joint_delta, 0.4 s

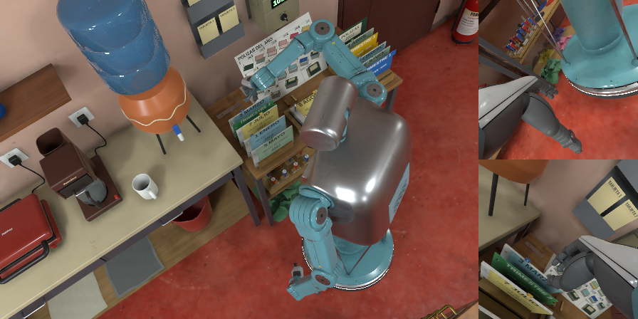R joints 116 34 -97 109 67 -94 100, 543 -159 1002, -2 1 -100, 90 -44 -2, 21, tips 15 30 124, 22 67 127, 4 64 127. L joints -16 14 9 51 83 -39 -128, 104 322 406, -8 12 -99, -57 81 14, 96, tips 15 12 123, 21 -106 124, 4 -106 125. Torso joints 243. Base. Camera -131 630 2327, 37 -33 -87, -85 -51 -17

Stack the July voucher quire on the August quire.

R495427455577394437643499t500500500i500501501m500500499 L502500500496501500497500t500500500 T501 B500500500
